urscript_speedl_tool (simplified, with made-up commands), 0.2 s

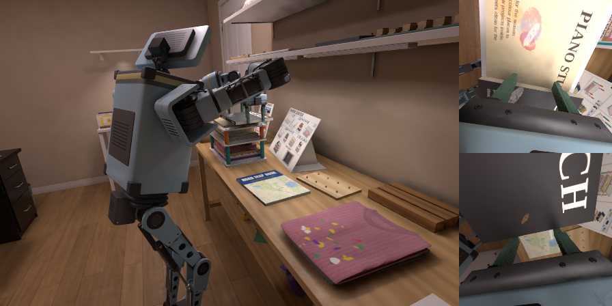R 113 258 1288, 0 100 -6, 95 2 32, 70. L 19 260 1563, -2 100 4, 95 0 32, 71. Base. Camera 535, -2 31 95, 100 7 0

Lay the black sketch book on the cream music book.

right: speedl(in_tool([0.241, -0.015, 0.000, 0.00, 0.00, 0.00]), a=5)
right: rq_move(93)
left: speedl(in_tool([0.244, -0.013, 0.010, 0.00, 0.00, 0.00]), a=5)
left: rq_move(92)
set_base([0.000, 0.000, 0.00])
